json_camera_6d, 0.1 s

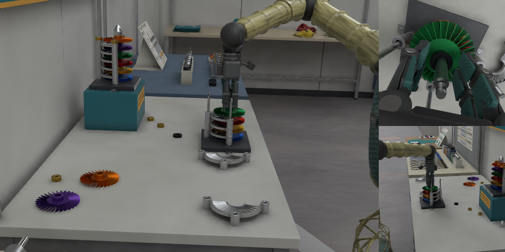R 142 -88 1692, -2 95 31, -2 31 -95, 47. Base. Camera 579, 3 -95 -30
{"arm": {"position": [0.142, -0.088, 1.692], "rotation": [1.000, 0.027, -0.015, -0.023, 0.308, -0.951], "gripper": 0.047}, "base": [0.000, 0.000, 0.000]}

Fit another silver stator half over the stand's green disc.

{"arm": {"position": [0.143, -0.106, 1.687], "rotation": [1.000, 0.027, -0.015, -0.023, 0.308, -0.951], "gripper": 0.047}, "base": [0.000, 0.000, 0.000]}
